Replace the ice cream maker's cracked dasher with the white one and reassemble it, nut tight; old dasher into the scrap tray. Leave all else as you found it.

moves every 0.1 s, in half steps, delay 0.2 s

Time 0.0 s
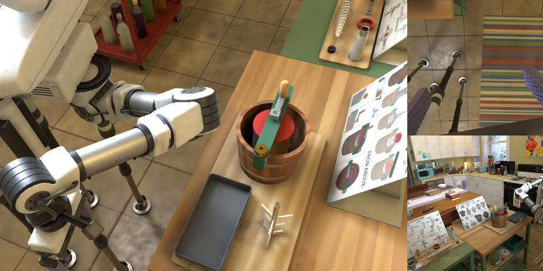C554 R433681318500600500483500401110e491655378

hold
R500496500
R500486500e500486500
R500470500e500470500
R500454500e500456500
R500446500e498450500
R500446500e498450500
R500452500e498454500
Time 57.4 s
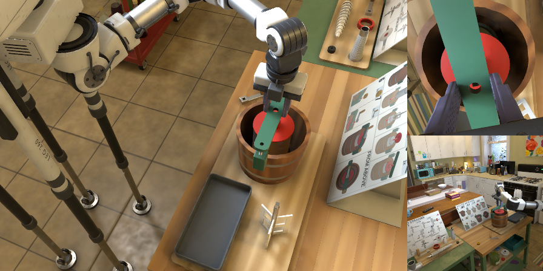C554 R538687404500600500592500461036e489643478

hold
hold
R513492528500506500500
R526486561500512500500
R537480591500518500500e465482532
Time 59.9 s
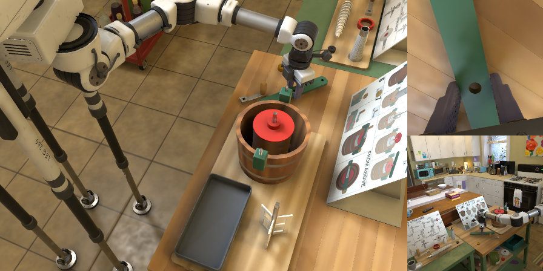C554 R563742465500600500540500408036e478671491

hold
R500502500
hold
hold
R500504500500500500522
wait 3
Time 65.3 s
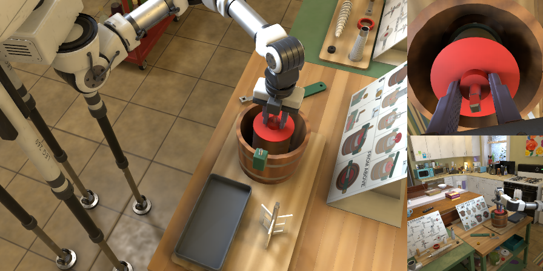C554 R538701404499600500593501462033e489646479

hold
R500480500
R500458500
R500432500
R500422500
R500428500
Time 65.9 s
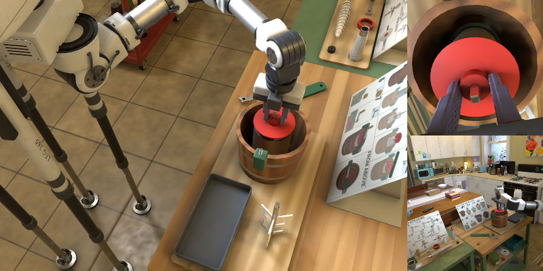C554 R538696404499600500593501462033e488644479

R500446500
R500470500
R500488500
hold
hold
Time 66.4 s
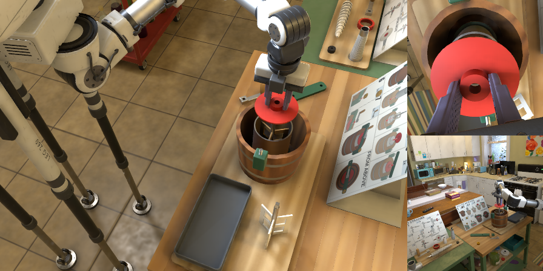C554 R538682404499600500593501462033e488637477

hold
R522494523
R544488547
R566484570
R576488581
R583498586
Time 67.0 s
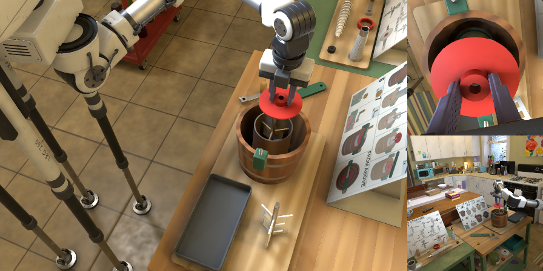C554 R542681408499600500593501462033e487637478

R583510586
R581528582500502498500
R576544581
R567566572502500498500
R557584560
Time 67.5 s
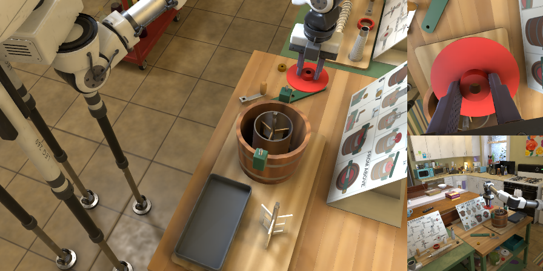C554 R561681428499600499593501462033e488640477

R544600543
R534610533
R524616524
R517620519
R512620512
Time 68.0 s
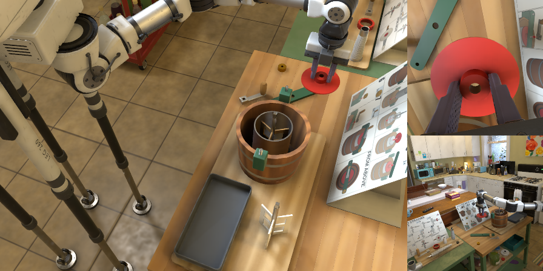C554 R574702442499600500593501462033e492651476

R509618507
R505608503
R502596502
R500570502
R500546500
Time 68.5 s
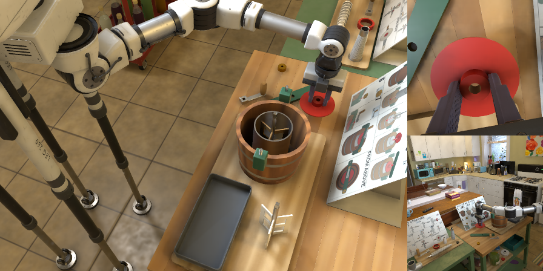C554 R578732445499600500593501462033e493665475

R500522500
hold
hold
R500502500500500498523
hold
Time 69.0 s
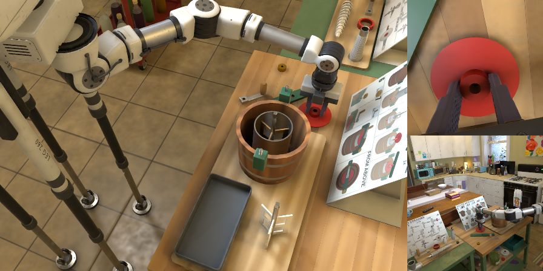C554 R578742446500600500592500462033e494671474

hold
hold
hold
hold
hold
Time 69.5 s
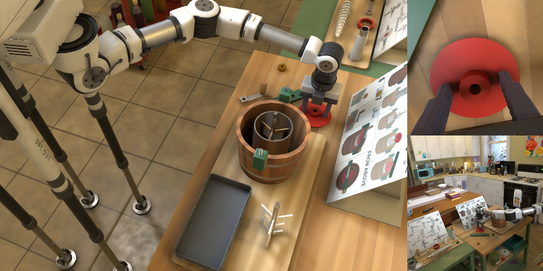C554 R578743446500600500592500462056e493671475

hold
R500470500500498500500
R500440500500492500497
R497408496500482500500
R493396493500474502500
R490388488500470502497
R483390483500468502496
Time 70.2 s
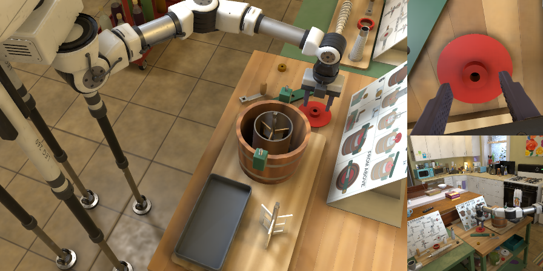C554 R577733445501600500595499467054e493666476

R476392476500468500500e493454507
R471394470500468500497e489456508
R465400463500470500500e487450506
R460406456500470502500
R453412449498468502500
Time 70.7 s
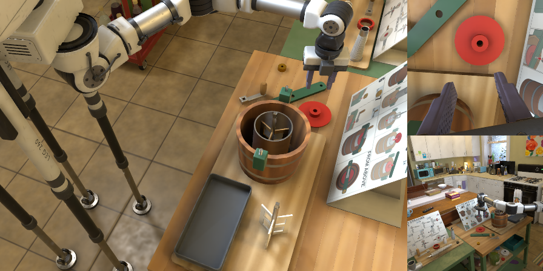C554 R573705441500600500600500494046e491653478

R448416446498468502496
R441424441500470500500
R439430435500470500497
R434438430500468502500
R431446428498468502500
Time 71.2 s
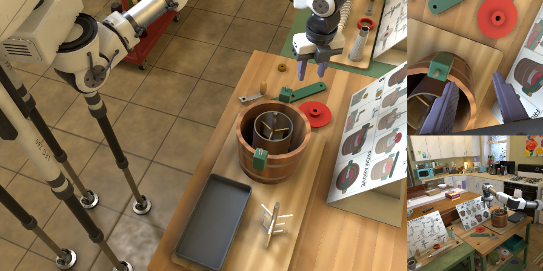C554 R561683428500600500598500521042e488640478

R431464426498470502500
R434486430498472500496
R443522439498472502500
R456554455500474502500
R475568474500478502500
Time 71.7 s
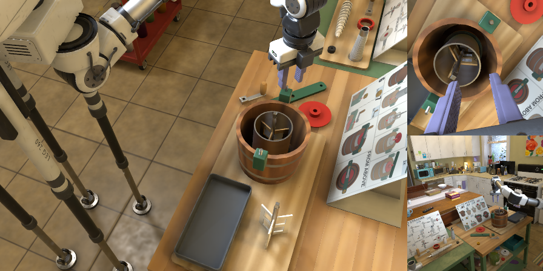C554 R544672410500600500589500546035e485631477

R490560488498482500500
R497536496
hold
R500500500500500500500
R500500500
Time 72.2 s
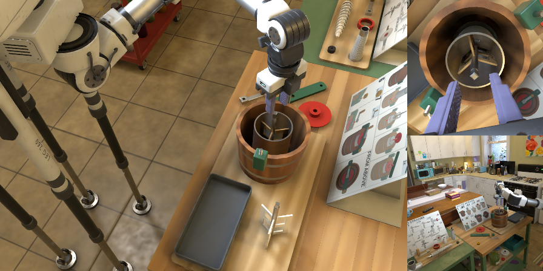C554 R538685404499600500579501561035e486634477

hold
R500510500
R500526500502498500500
R498540500
R500542500
R500540500
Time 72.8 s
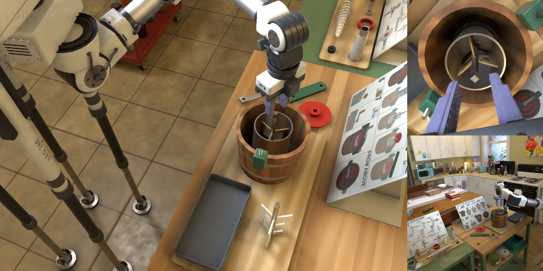C554 R538687404499600500579500561035e487635477

R500536500
R500526500
R500514500
hold
hold
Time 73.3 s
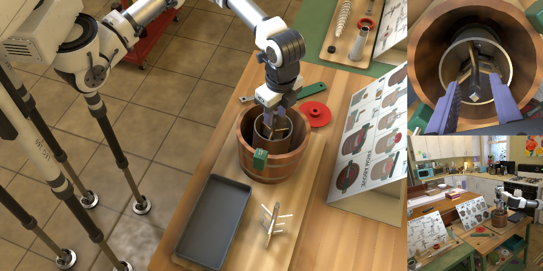C554 R538697404499600501579500562035e487639478

R500498500500500500465
hold
hold
hold
hold
hold
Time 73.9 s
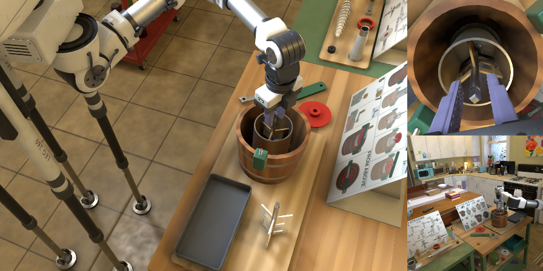C554 R538697404500600501579500562022e488639478

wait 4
R500480500
R500458500
R500428500
R500408500
R500392500
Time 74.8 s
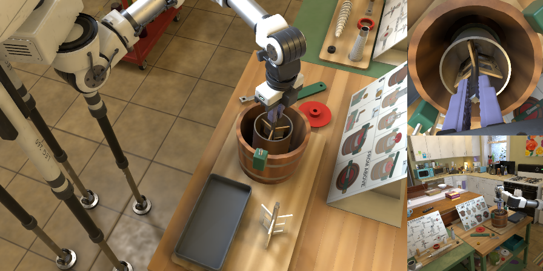C554 R538693404500600500579500561011e487637478

R500386500
R500384500
R500386498
R500404498
R500428500
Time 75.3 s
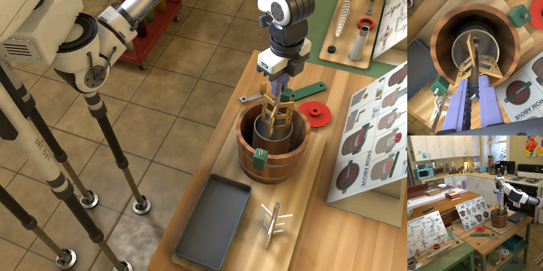C554 R538667404500600500579500562011e485625474

R500462502
R500486500
hold
hold
R480492477500512500500
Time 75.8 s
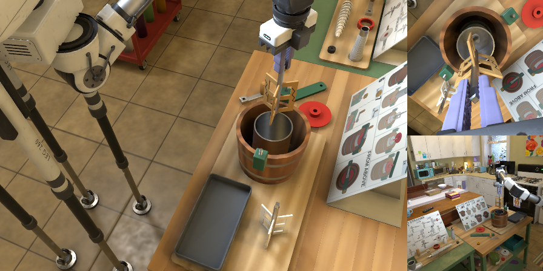C554 R537652404499600500579500562011e484619471

R458482452500524500500
R436476430500534498500
R428478423500538500500
R423486417500542500500
R425496415500542500500
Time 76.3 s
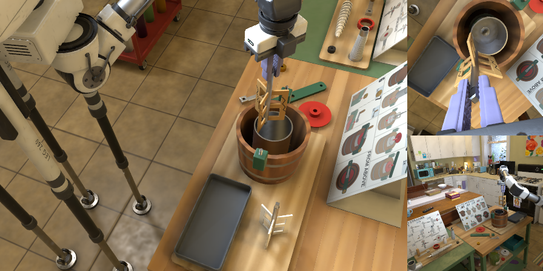C554 R528649394500600501588499547011e484617468

R425514417498542500500
R428534423498542502500
R440562435500542502500
R455584449500542500500
R470602468498542500500
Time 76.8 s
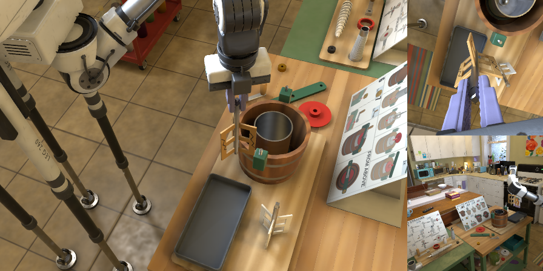C554 R510652374500600500599500512011e490617459

R483608483498542500500
R493612493500542500500
R497610496500540500500
R498596498500534500500
R498574500500528500500
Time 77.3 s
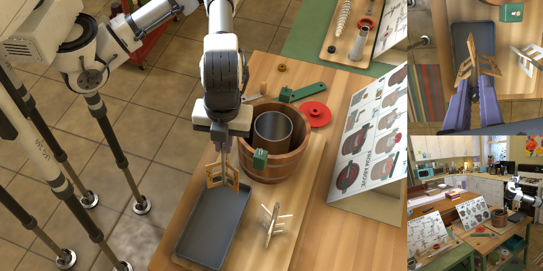C554 R505678368501600500597500476011e498629456

R500540500500516500500
R500514500
hold
hold
R500522500500500502506
R500546498
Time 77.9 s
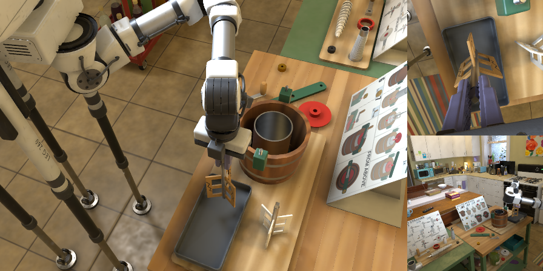C554 R504691367500600500592500461011e501638457

R499554496
R499544492
R490526477
R481514459
R471514436
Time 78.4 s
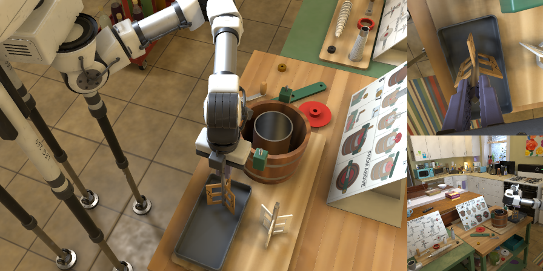C554 R504701366499600500592501460011e502643456

R467524422498500500506
R466540418
R467554424
R473570434e520542424
R476580443e516546437
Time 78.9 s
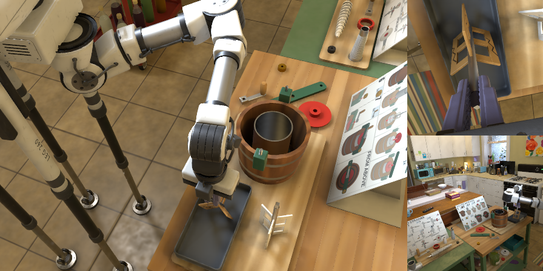C554 R497705350500600500592500460011e507643441

R483588458e510546452
R488590474e507546468
R494584487
R497570494
R499556496
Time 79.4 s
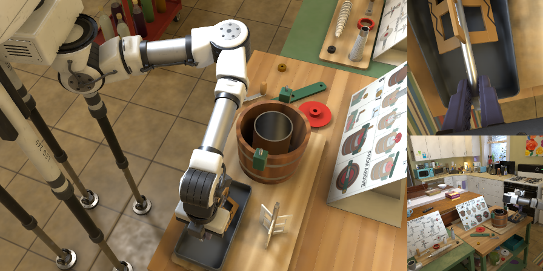C554 R492726339500600501592500460011e511653426

R500542498
R500524498
hold
hold
hold
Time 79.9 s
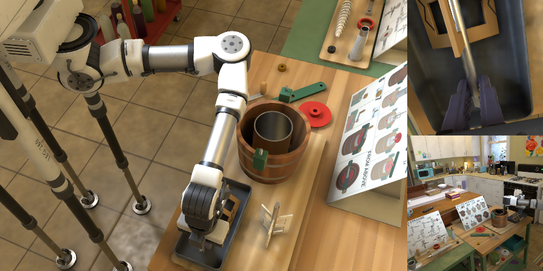C554 R492737338500600500592500461011e511660424

R500500500500500500523
hold
hold
hold
hold
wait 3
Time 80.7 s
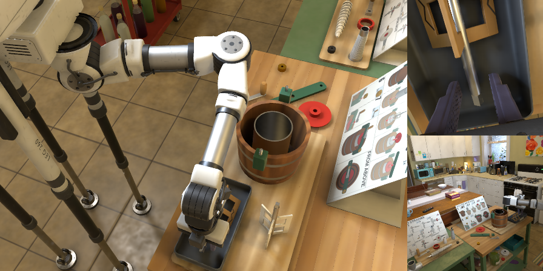C554 R492737338500600500592500460034e511660424

R500472500
R500440500
R504410501
R511396502
R521390505
R531392505500498500500
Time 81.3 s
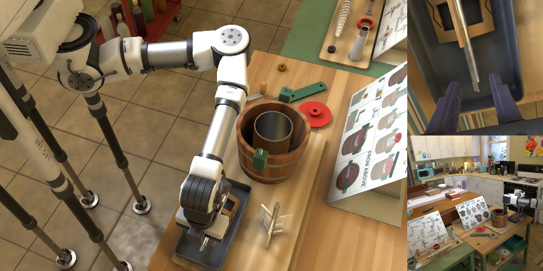C554 R492727338500600500592500460034e511654425

R546400509
R561406512
R575420514
R588432516
R596448518
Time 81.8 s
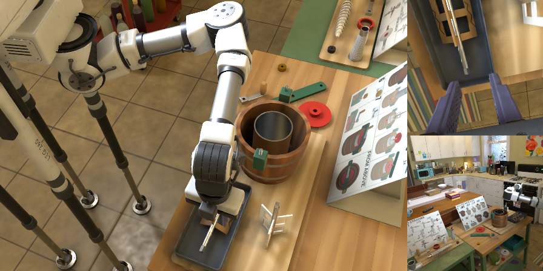C554 R501701340500600500592500461034e509642430

R603460519
R601478520500498500500
R590498517
R563524512
R536538506
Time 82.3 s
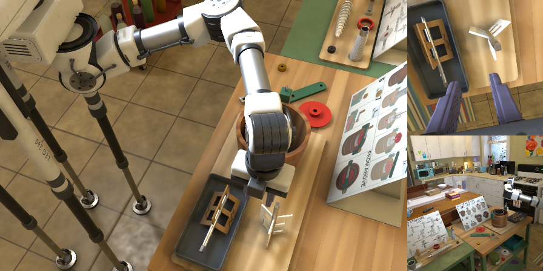C554 R525688344499600500592501462034e508638432

R514530502
hold
hold
hold
R498518500502500498500
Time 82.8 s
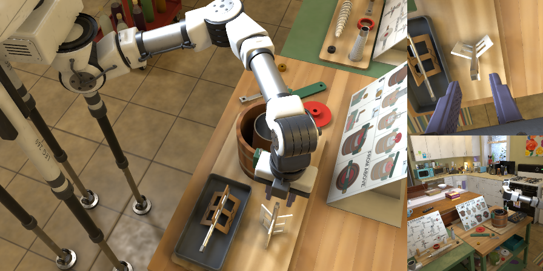C554 R534693346499600500593501462034e509642432

R498534500
R498542500
R500534500
R500520500
hold
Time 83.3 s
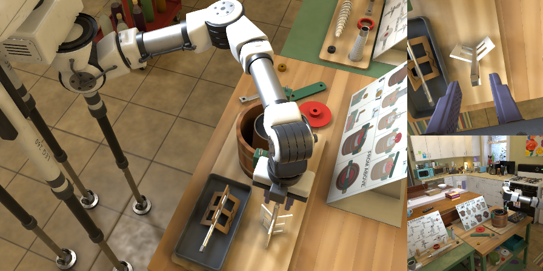C554 R534698346500600501592500462034e509644432

hold
R498500500500500500466
hold
hold
hold
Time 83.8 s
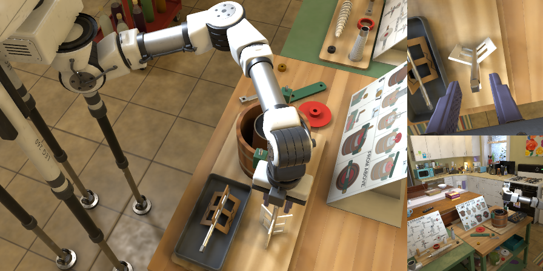C554 R534701346500600501592500462034e509645432

hold
hold
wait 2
R500478500
R500452500
R500420502e494470499
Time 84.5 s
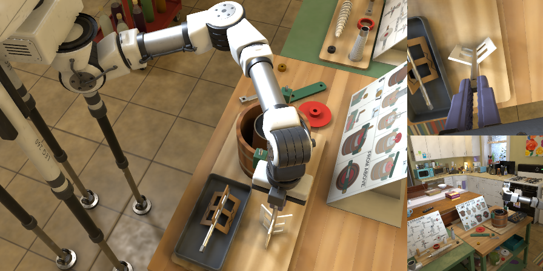C554 R534701346500600501593500462007e509645432

R501404504
R502390510
R503386516
R502384526
R502388536
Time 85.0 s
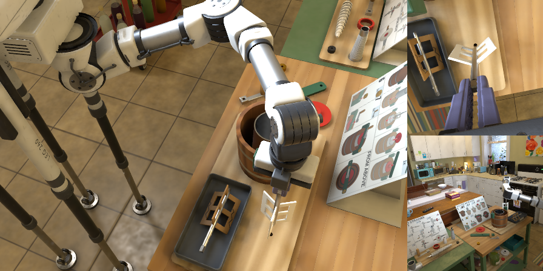C554 R534682347500600500593500462007e507637432

R502394550
R505402564
R506418582
R506434594
R508456606
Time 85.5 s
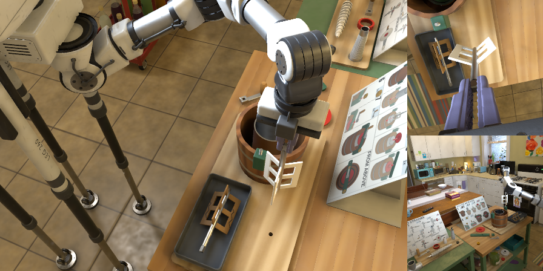C554 R534655357500600500593500462007e502624436

R509474614
R508490618
R507502616
R506522609
R508542596e464522577
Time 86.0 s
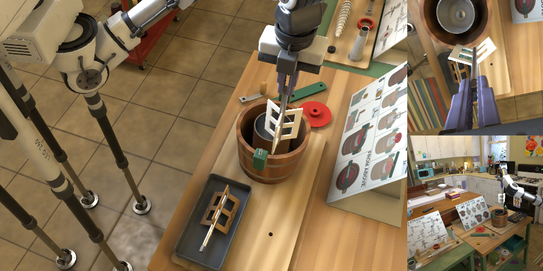C554 R536644384501600500593499462007e495622455

R505554564e465510559
R502554534e478508536
R500536512
hold
hold
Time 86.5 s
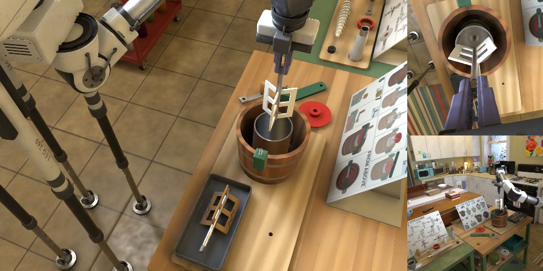C554 R537654404500600500593500462007e487626472

hold
R500500498
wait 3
R500500500
hold
hold
R500518498
R500534498
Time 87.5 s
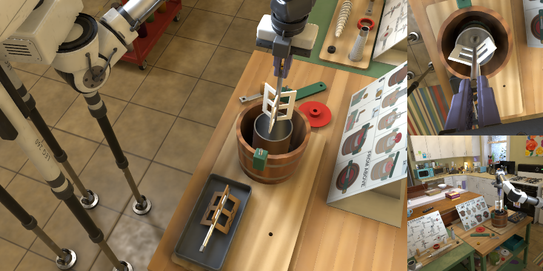C554 R538656404500600501593500462007e487627472

R500546500
R500550502
R500566500
R500580500
R500590500
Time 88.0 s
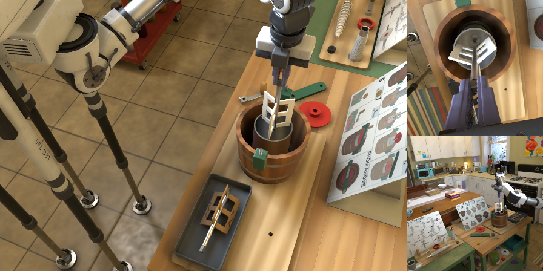C554 R538664404500600501592500462007e488631474

R500588500
R500578500
R500564500
R500548500
R498534500
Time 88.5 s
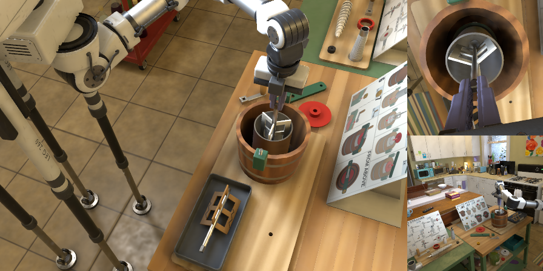C554 R538685404500600501592500462007e489641478

R500518500
R500506500
hold
hold
R500504500498500500527
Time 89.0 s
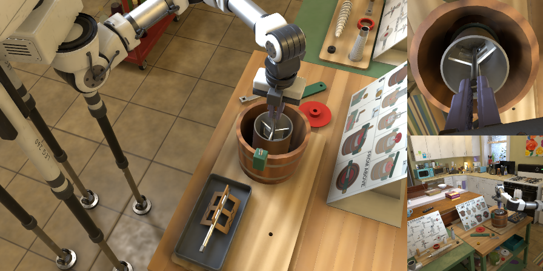C554 R538693404500600501593500462007e489645478

hold
hold
R500504498500500502500
hold
hold
hold
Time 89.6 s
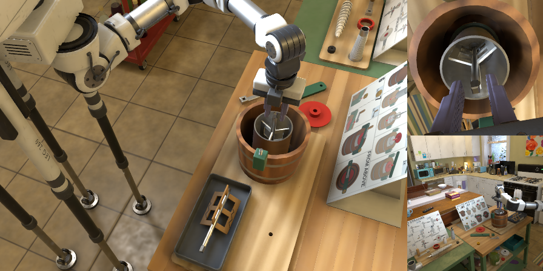C554 R538693404500600500593500462034e489645479

hold
hold
hold
R500498502
hold
hold
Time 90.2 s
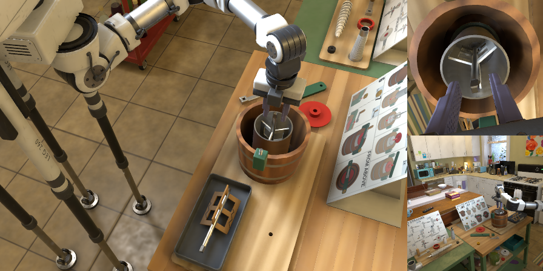C554 R537693404500600500593500462034e489645478

hold
R502470502
R507440507500500500503
R522430525
R542446546500500500506
